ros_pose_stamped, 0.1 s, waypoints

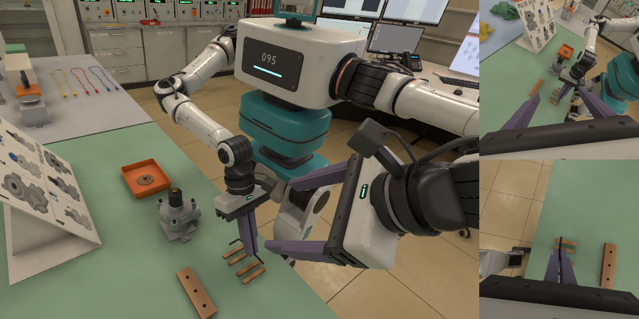R 362 209 53, 1 35 -94, 100 -4 0, 5. L 429 319 311, -4 -70 -71, -84 -36 40, 100. Base. Camera 702 468 612, -59 -57 -57, -73 67 8
right_pose: {position: {x: 0.3625, y: 0.2091, z: 0.0530}, orientation: {x: -0.712, y: -0.680, z: -0.126, w: 0.122}}
right_gripper: {position: 0.0047}
left_pose: {position: {x: 0.4293, y: 0.3193, z: 0.3111}, orientation: {x: 0.807, y: -0.453, z: 0.167, w: 0.341}}
left_gripper: {position: 0.1001}
base: {forward: 0.0000, left: 0.0000, turn_left: 0.000}

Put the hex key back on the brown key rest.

right_pose: {position: {x: 0.3651, y: 0.2084, z: 0.0306}, orientation: {x: -0.707, y: -0.685, z: -0.128, w: 0.118}}
right_gripper: {position: 0.0001}
left_pose: {position: {x: 0.4293, y: 0.3192, z: 0.3111}, orientation: {x: 0.808, y: -0.450, z: 0.163, w: 0.343}}
base: {forward: -0.0004, left: -0.0001, turn_left: 0.000}
